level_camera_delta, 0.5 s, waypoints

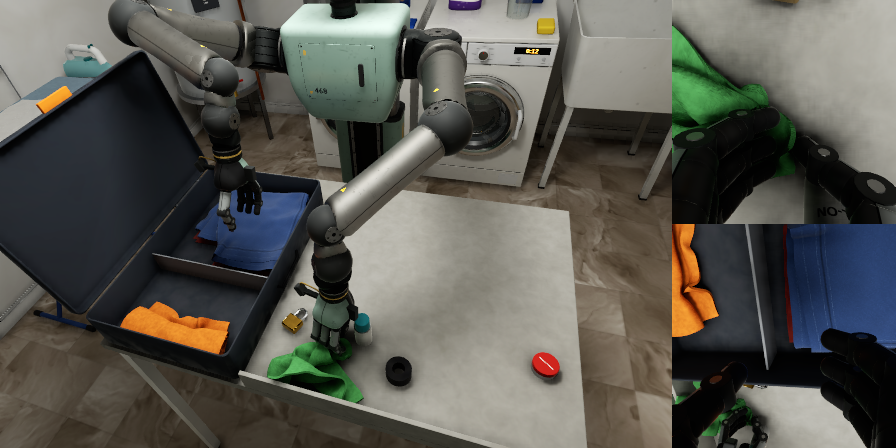R -294 649 711, -6 98 -18, 32 19 93, 56, tips 0 -38 145, 23 36 147, 0 36 147, -23 36 146. L -85 829 483, -6 99 -10, 56 12 82, 11, tips 0 15 145, 23 -12 146, 0 -13 146, -23 -12 146. Base. Camera 853, -7 70 71, 99 10 0

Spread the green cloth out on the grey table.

R500500500t500500500i500500500m500500500r500500500 L498503497501500500489t500493500i500508501m500506500r500508501 B500500500
